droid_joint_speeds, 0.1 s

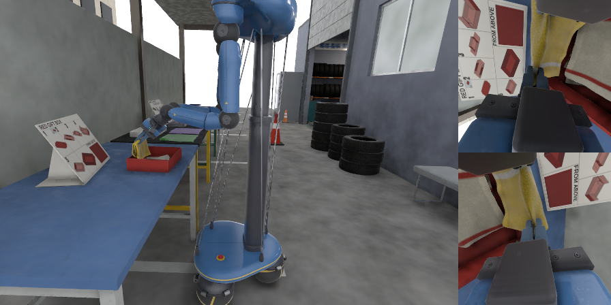R joints -30 -4 103 -16 -56 -61, 524 -16 951, 71 14 -69, 70 3 72, 8. L joints -18 -9 108 -6 -53 -73, 522 96 950, 71 -13 -69, -70 -3 -72, 10. Torso joints 790. Base. Camera 88 1355 1232, -3 -97 -26, -100 2 3

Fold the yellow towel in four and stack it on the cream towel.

[-0.12, 0.00, -0.11, -0.25, 0.00, 0.10, 0.95, 0.11, -0.03, -0.14, 0.20, 0.23, -0.03, 0.95, 0.000, 0.000, 0.000, 0.00]
